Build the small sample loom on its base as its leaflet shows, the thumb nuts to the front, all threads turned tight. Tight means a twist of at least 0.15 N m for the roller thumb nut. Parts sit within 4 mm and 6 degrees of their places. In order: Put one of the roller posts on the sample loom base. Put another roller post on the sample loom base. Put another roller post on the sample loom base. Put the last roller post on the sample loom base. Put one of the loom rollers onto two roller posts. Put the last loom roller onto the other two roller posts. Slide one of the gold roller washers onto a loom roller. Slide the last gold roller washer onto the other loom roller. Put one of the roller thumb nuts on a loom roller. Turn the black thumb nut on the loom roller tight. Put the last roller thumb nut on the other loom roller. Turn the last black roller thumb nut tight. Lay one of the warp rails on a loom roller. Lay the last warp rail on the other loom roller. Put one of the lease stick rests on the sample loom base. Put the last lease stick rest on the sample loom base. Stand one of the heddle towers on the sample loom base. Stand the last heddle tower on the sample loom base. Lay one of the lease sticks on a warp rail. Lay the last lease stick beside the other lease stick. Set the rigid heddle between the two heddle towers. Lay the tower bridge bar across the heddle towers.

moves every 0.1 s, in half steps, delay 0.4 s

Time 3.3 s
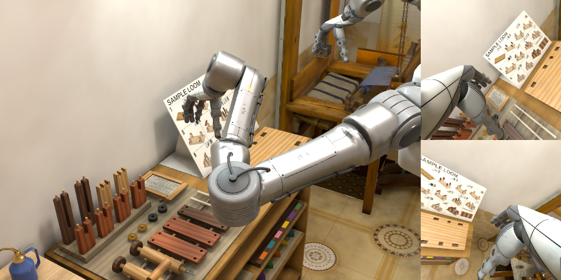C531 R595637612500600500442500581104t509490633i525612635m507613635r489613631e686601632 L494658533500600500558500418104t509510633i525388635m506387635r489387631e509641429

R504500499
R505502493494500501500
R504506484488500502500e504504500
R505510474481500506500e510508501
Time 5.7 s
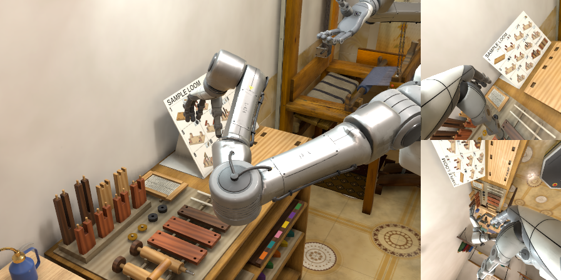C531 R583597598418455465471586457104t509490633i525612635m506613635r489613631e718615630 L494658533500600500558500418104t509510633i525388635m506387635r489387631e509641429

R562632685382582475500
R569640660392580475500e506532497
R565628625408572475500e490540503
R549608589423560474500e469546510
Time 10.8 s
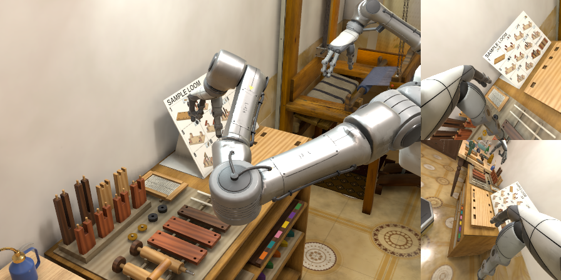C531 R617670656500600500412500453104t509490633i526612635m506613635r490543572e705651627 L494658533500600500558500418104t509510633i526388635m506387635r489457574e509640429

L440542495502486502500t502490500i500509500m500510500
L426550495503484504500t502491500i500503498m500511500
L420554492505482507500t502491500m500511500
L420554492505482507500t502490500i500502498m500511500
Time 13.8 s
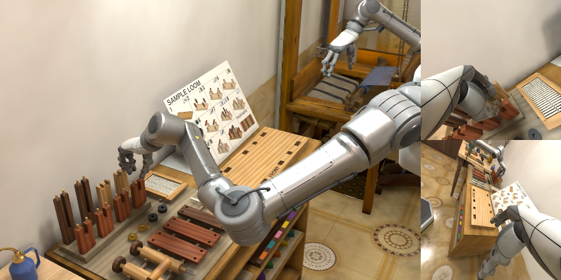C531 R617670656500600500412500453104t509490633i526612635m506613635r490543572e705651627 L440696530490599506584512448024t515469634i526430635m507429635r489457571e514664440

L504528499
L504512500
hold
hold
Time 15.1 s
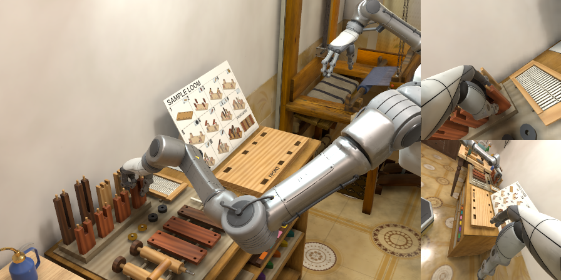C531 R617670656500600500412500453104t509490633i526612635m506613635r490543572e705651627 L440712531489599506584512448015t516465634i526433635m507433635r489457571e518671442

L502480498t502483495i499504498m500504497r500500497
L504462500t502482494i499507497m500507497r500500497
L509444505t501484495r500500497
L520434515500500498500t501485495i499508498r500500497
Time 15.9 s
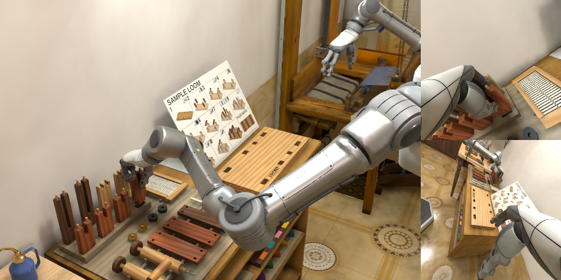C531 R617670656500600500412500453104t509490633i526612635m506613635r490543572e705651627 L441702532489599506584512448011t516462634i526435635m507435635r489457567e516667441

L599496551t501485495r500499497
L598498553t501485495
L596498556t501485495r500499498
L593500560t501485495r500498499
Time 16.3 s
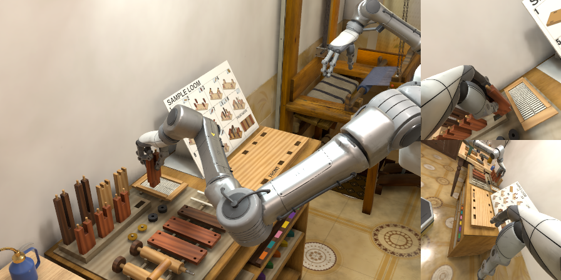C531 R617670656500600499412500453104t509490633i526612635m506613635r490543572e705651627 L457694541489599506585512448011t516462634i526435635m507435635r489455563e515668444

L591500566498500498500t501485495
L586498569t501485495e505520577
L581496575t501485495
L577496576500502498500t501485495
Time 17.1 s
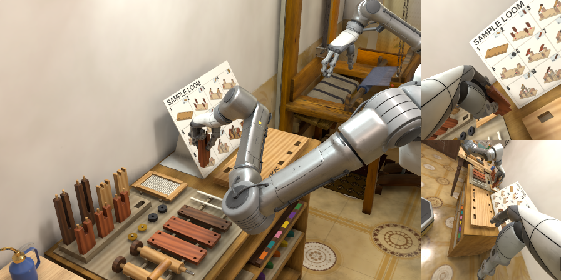C531 R617670656500600500412500453104t509490633i526612635m506613635r490543572e705651627 L494694569490599505585511448011t516462634i526435635m507435635r489453560e520680470

L566498585t501485495e529498594
L566496585t501485495e535496593
L566496583t501485495e537492589
L566496583502500498500t501485495e540488588
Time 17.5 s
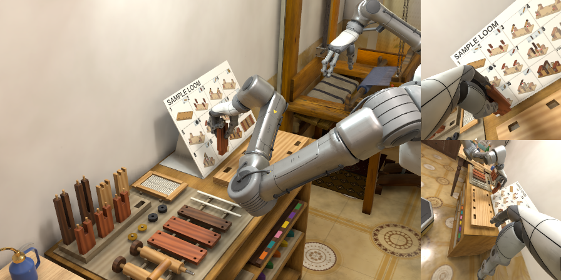C531 R617670656500600500412500453104t509490633i526612635m506613635r490543572e705651627 L509694587491600504585510448011t516462634i526435635m507435635r489453560e524681490

L566498583t501485495e544486586
L566498583t501485495e546482584
L566498585t501485495
L566498583500502498500t501485495
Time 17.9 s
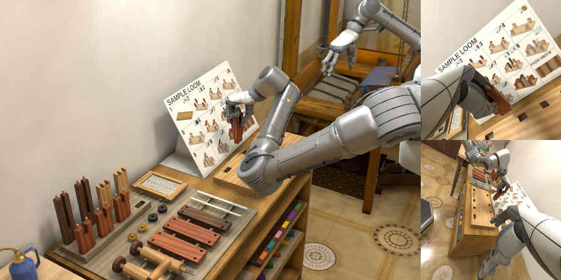C531 R617670656500600500412500453104t509490633i526612635m506613635r490543572e705651627 L521694603492600504585509448011t516462634i526435635m507435635r489453560e530680505

L565502581t501485495
L559512574t501485495
L538530549t501485495
L519540523t501485495e520500515
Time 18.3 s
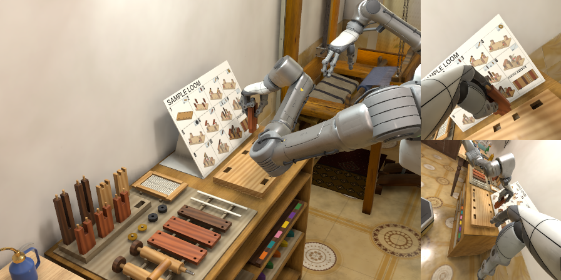C531 R617670657500600499412500453104t509490633i526612635m506613635r490543572e705651627 L537694624493600504585508448011t516462634i526435635m507435635r489453560e543675527

L503530504t501485495
Lt501485495
Lt501485495
Lt501486495
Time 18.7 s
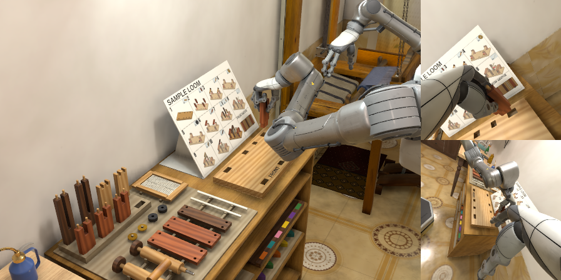C531 R617670657500600499412500453104t509490633i526612635m506613635r490543572e705651627 L546700636493600503585508447011t516462634i526435635m507435635r489453560e551673536

Lt501486495
Lt501486495
L499498494t501485495
L497500494t501485495
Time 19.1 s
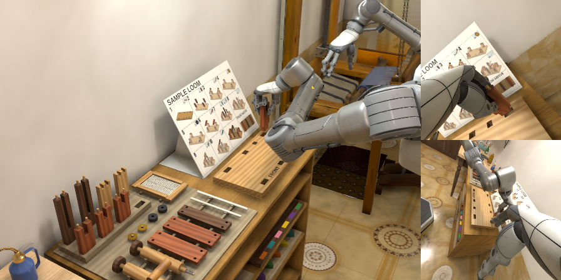C531 R617670656500600499412500453104t509490633i526612635m506613635r490543572e705651627 L546701636493600504585508447011t516462634i526435635m507435635r489453560e551673535

Lt501485495
Lt501486495
Lt501486495
Lt501486495
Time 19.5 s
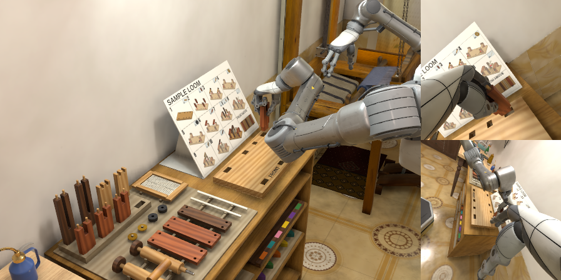C531 R617670656500600499412500453104t509490633i526612635m506613635r490543572e705651627 L546701635493600504585508447011t516463634i526435635m507435635r489453560e551674535

L500500496t501486495
L500510496504500502500t501485495
L500518496505500505500t501485495
L500520496t501486495
L500516498502500502500t501486495
L500510498t501486495
L500508498t501486495
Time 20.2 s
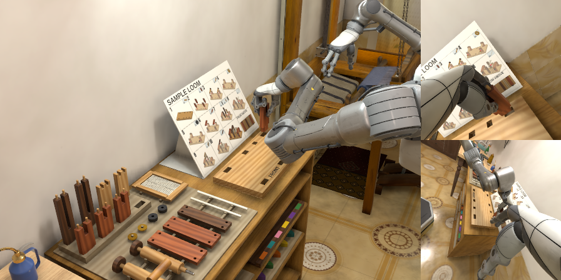C531 R617670656500600499412500453104t509490633i526612635m506613635r490543572e705651627 L546703635492600506585510447011t516463634i526435635m507435635r489453560e551675534

L500508496t501486495
L500510496t500486495
L500514498t500486495
L500518498t500486495
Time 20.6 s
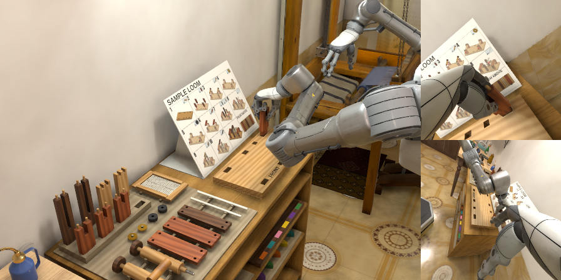C531 R617670656500600499412500453104t509490633i526612635m506613635r490543572e705651627 L545706635490599507584512448011t516463634i526435635m507435635r489453560e552676533

L500518496t500486495
L499514496t500486496
Lt500486496
Lt500486496
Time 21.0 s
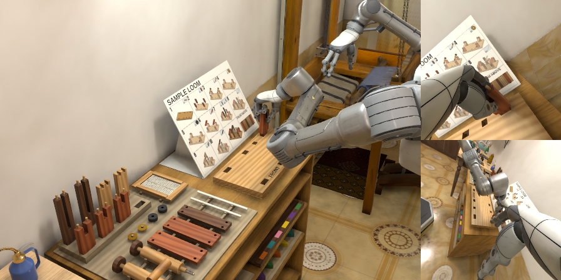C531 R617670656500600499412500453104t509490633i526612635m506613635r490543572e705651627 L546710635490599507584512448011t516463633i526435635m507435635r489453560e553678532

Lt501485495
Lt501485495
Lt500493498i499504499m500503499
L500498498t500501500i500501500m500501500
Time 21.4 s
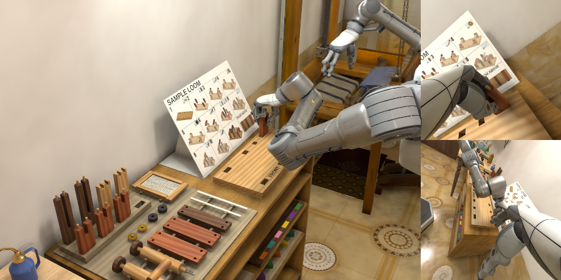C531 R617670656500600499412500453104t509490633i526612635m506613635r490543572e705651627 L545712635490599507584512448011t516463634i526435635m507435635r489453560e553678532

Li500499500m500499500
hold
L500486496t500500499i500498500m500499500
L500462496t500501500m500499500
L499438496t499503500i500497500m500496500
L497426494i500497500m500497500r500501501e482472514
L485426476t500503500m500497500r500502505
L466434449i500498500r500503507
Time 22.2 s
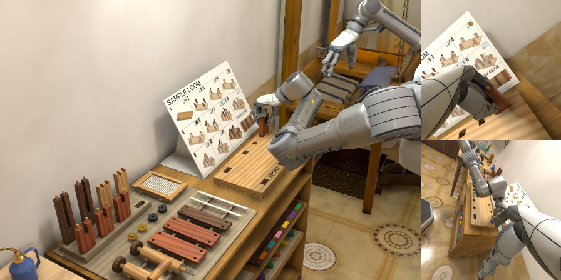C531 R617670656500600499412500453104t509490633i526612635m506613635r490543572e705651627 L546711635490599507584512448015t516465634i526434635m507434635r489453560e553678532

L449452427r500503507
L436478415r500501506
L430494411e445518425
L431500409r500500503e445514421
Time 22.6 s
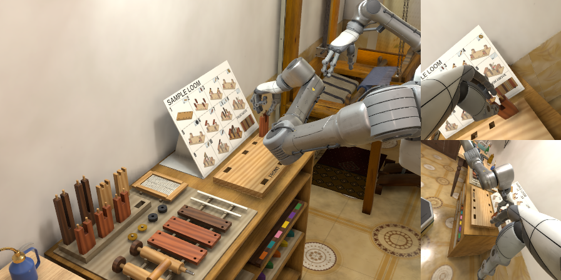C531 R617670657500600499412499453104t509490633i526612635m506613635r490543572e705651627 L544696632490599507584512448022t516468634i526430635m507430635r489455563e547675531

L431500409e450514417
L431500409e456512416
L431500409e460510414
L433500409e462506413
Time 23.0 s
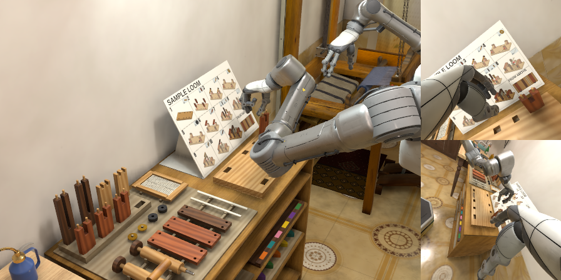C531 R617670656500600499412500453104t509490633i526612635m506613635r490543572e705651627 L530691615490599508584512448023t515468634i526429635m507430635r489456570e535678515

L433500409e465502411
L430500411e469496411
L430498411e473494410
L430498411e477490410
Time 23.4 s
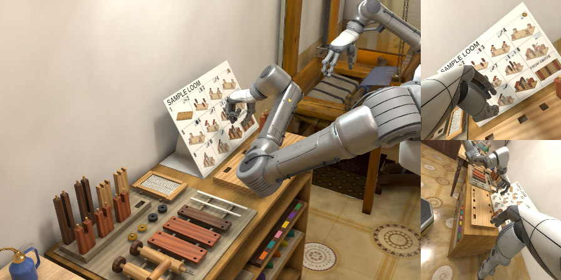C531 R617670656500600499412500453104t509490633i526612635m506613635r490543572e705651627 L516692596490599508584512447023t515469634i526429635m507430635r489457571e526681496

L430498413e479486411
L428496414e483482413
L426496416e486478416
L423496420e488474420
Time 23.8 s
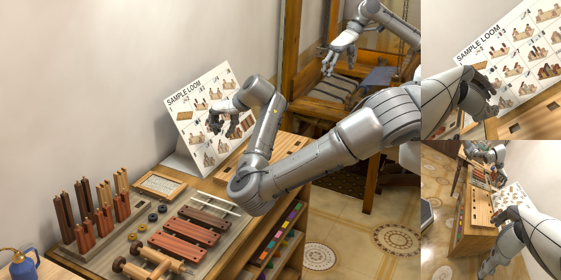C531 R617670656500600499412500453104t509490633i526612635m506613635r490543572e705651627 L501692577490599507584512447023t515469634i526429635m507430635r489457571e520680476

L423494422
L421494422
L421492424
L419492425500498502500
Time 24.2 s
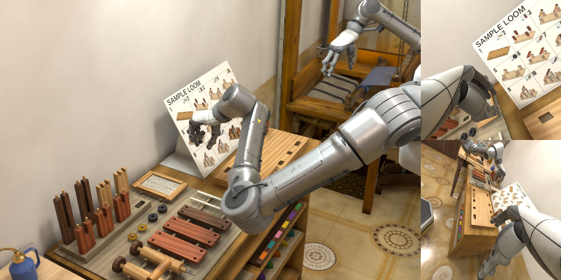C531 R617670656500600499412500453104t509490633i526612635m506613635r490543572e705651627 L488691562491599507584512447023t515469634i526429635m507430635r489457571e518677462

L418490429
L416490429
L414490429e493462461
L414490431
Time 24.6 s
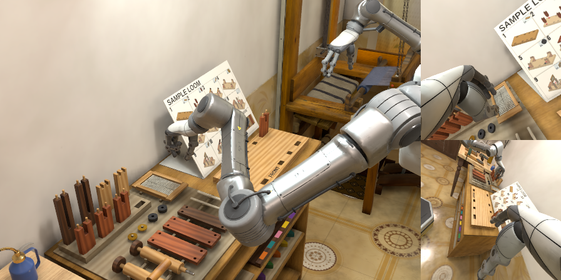C531 R617670656500600499412500453104t509490633i526612635m506613635r490543572e705651627 L469690544491599507584511447023t515469634i526429635m507430635r489457571e516669443

L414490431
L416492431
L427506443
L447530459
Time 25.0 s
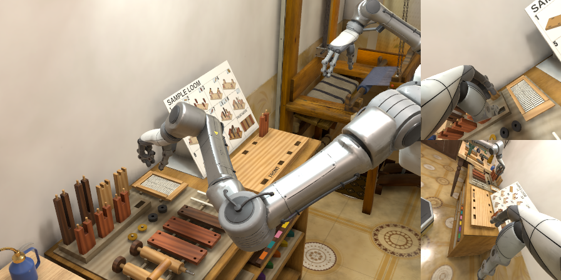C531 R617670656500600499412500453104t509490633i526612635m506613635r490543572e705651627 L450689529490599507585512448023t515469634i526429635m507430635r489457571e515661433

L470552478
L489564493
L498566502
L502566502
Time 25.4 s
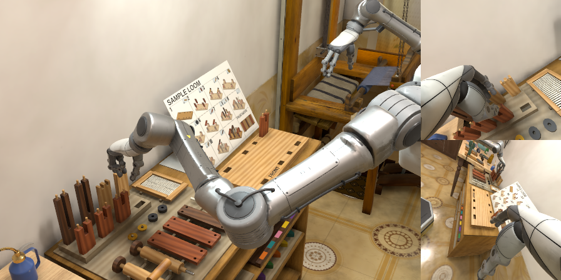C531 R617670656500600500412500453104t509490633i526612635m506613635r490543572e705651627 L433689516491599507585512448023t515469634i526429635m507430635r489457571e515658431

L504558500500500502500
L504546499
L504528499
hold
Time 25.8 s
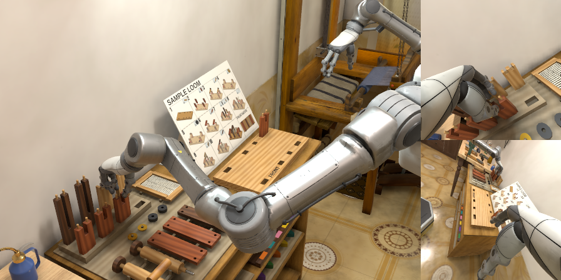C531 R617670656500600500412500453104t509490633i526612635m506613635r490543572e705651627 L430703514490599507585512448023t515469634i526429635m507430635r489457571e517664433

L502500500
hold
hold
hold
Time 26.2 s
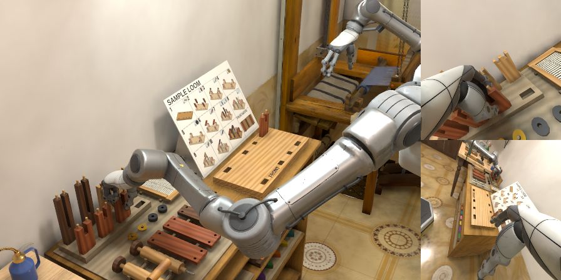C531 R617670656500600500412500453104t509490633i526612635m506613635r490543572e705651627 L430712514490599507585512448023t515469634i526429635m507430635r489457571e519668434

L504496500
L506496501
L506496501
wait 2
L502496500500498502500i500501500m500501500
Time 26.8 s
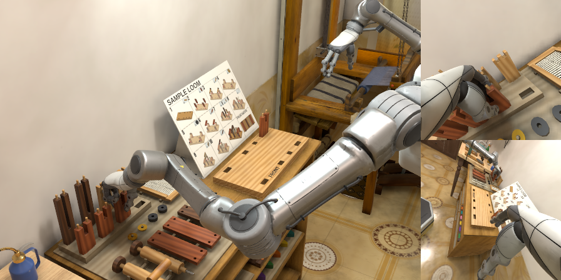C531 R617670656500600500412500453104t509490633i526612635m506613635r490543572e705651627 L430712514490599507585512448023t515469634i526429635m507430635r489457571e519668434

Lt500497501i500505500m500505500
hold
L502496500500498500500t501496500i500505500m500505500
Lt501495500i500505500m500505500
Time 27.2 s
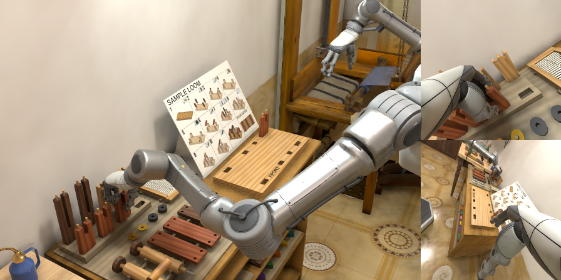C531 R617670656500600500412500453104t509490633i526612635m506613635r490543572e705651627 L430712514490599507585512448023t515469634i526429635m507430635r489457571e519668434

Lt501495500i500505500m500505500
L502498498t500499500i499501500m499501500
L502496498t501492497i499503498m499503498r500500499
L502482498t501485495i498506498m499505497r500500497
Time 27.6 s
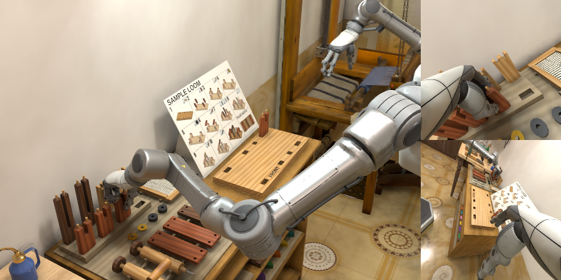C531 R617670656500600500412500453104t509490633i526612635m506613635r490543572e705651627 L430712515489599506585513449014t516466634i526435636m507435635r489457571e519669435

L504462500t502482494i498508497m500508496
L511442505t501483494r500500497
L523430513t501483495i499509497m500508497r500500497
L543432528t501483495r500500497
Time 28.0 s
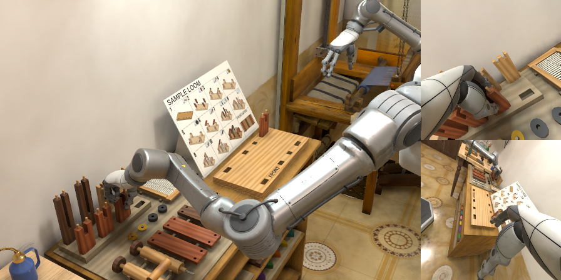C531 R617670656500600500412500453104t509490633i526612635m506613635r490543572e705651627 L430711515489599506585513449012t516464634i526436635m507436635r489457570e519668434

L565444544t501483495r500500497e491488505
L580466556t501483494r500499497
L589486561498502498500t501483494r500499497
L593496564t501483494r500499497
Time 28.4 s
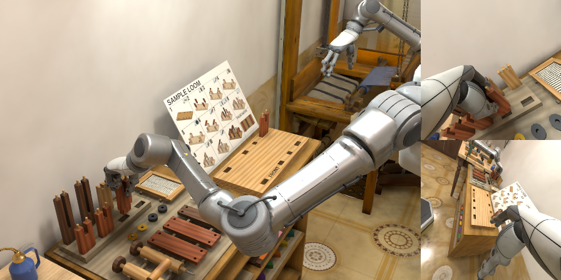C531 R617670656500600500412500453104t509490633i526612635m506613635r490543572e705651627 L435698518489599506585513449011t516464634i526436635m507436635r489457566e517664433

L593498564t501483494m499509496
L593498564t501483494r500499498
L595498566t501483494
L593498566t501483494r500498499
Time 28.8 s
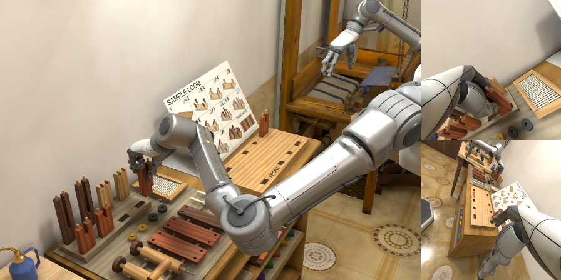C531 R617670656500600500412500453104t509490633i526612635m506613635r490543572e705651627 L450694528489599506585512449011t516464634i526436635m507436635r489456563e517665434

L593498564t501483494
L593498564t501483494e502524565
L591498564499500496500t501483494
L591496562t501483494
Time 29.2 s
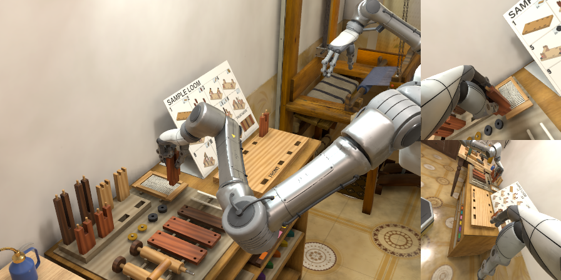C531 R617670656500600500412500453104t509490633i526612635m506613635r490543572e705651627 L471694544489599506585512449011t516464634i526436635m507437635r489454561e519674445

L593496562500502498500t501483494
L593498564t501483494
L591498564t500483494
L591498562t500483494e521516587
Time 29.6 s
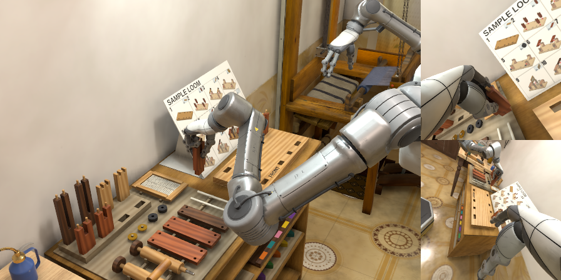C531 R617670656500600500412500453104t509490633i526612635m506613635r490543572e705651627 L488694556490599505585511449011t516464634i526436635m507437635r489453560e519678455

L591498562498500498500t500483494e523512588
L591498562t500483494m499508496e529512588
L591498562t500483494e535510589
L591498562500502498500t500483494e540508586
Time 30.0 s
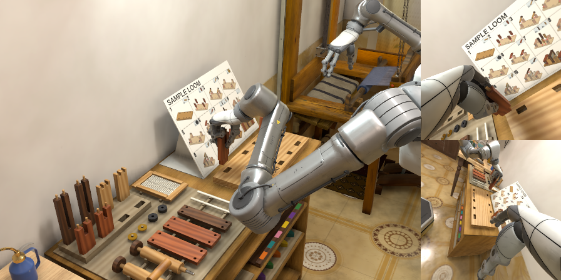C531 R617670656500600500412500453104t509490633i526612635m506613635r490543572e705651627 L510694571490599506585511449011t516464634i526436635m507437635r489453560e524685476

L589498561t500483494e544506586
L589498561t500483494e546502584
L589498561t500483494e550498583
L589498561t500483495e552494581
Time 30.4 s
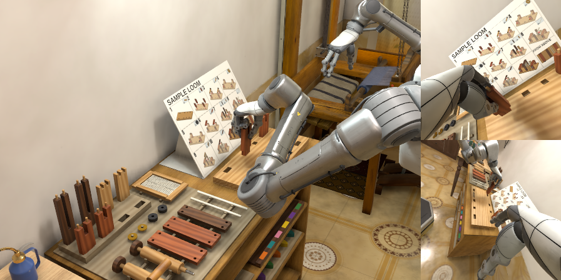C531 R617670656500600499412500453104t509490633i526612635m506613635r490543572e705651627 L529694585491599505585510448011t516464634i526437635m507437635r489453560e532687494

L589498559500502498500t500483495e555492577
L591498562t500483495e559490576
L589498559500500498500t500483494e562486572
L587502559t500483494e562484566
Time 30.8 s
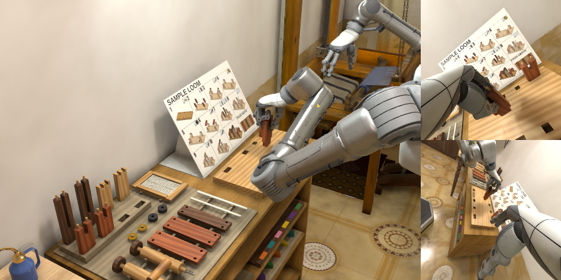C531 R617670656500600499412500453104t509490633i526612635m506613635r490543572e705651627 L548694599492600505585510448011t516464634i526437635m507437635r489453560e542687512

L580510554t500483494e560486554
L556530535t500483494e543498529
L528542516t500483494
L508530503t500483494
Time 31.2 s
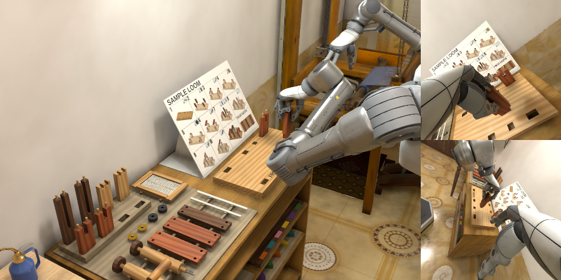C531 R617670657500600499412500453104t509490633i526612635m506613635r490543572e705651627 L568694612492600504585509448011t516464634i526437635m507437635r489453560e555685527

L498510498t499483494
Lt499483494
Lt499483494
Lt499483494
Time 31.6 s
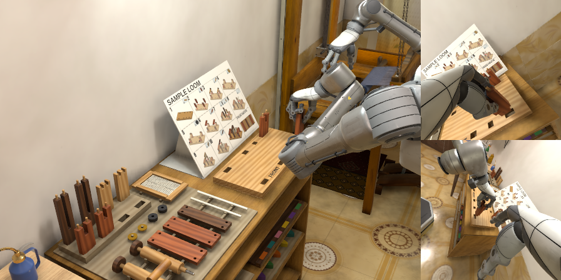C531 R617670656500600499412500453104t509490633i526612635m506613635r490543572e705651627 L576701618493600504585509448011t516464634i526437635m507437635r489453560e561685530

Lt499483494
L499498496t499483494m500507497
L497498496t499483494
Lt499483494
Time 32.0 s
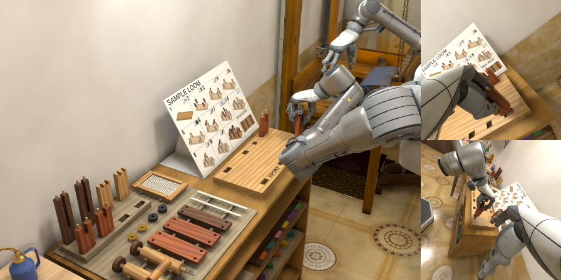C531 R617670656500600499412500453104t509490633i526612635m506613635r490543572e705651627 L576701618493600505585509448011t516464634i526437635m507437635r489453560e561686530

Lt499483495
Lt499483495
Lt499483495
L500502496t499483494
L500512496500502500500t499483494
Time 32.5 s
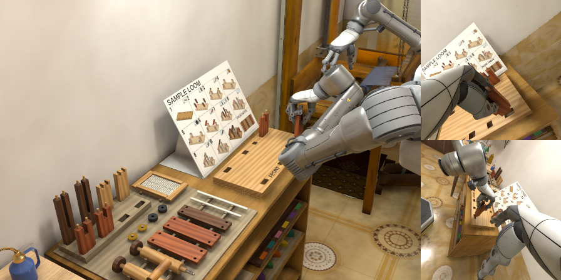C531 R617670656500600499412500453104t509490633i526612635m506613635r490543572e705651627 L575701617493600505585509448011t516464634i526437635m507437635r489453560e561686529

L500518498t499483494
L500520498502502500500t499483494
L500516496t499483494
L499512496t499483494
